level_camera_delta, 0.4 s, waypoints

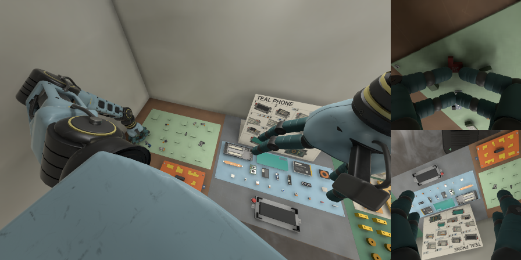R 181 230 78, 0 100 0, -80 0 60, 112, tips 19 -66 131, 19 66 131, -19 66 131, -19 -66 131. L -332 718 394, 13 99 -11, 67 0 74, 7, tips 19 11 109, 19 -12 109, -19 -6 107, -19 6 107. Base. Camera 718, 0 84 54, 100 0 0

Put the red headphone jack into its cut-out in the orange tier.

R500500500500500500500 L500486500500500500493t500495497i500509495m500504497r500496497 B500500500
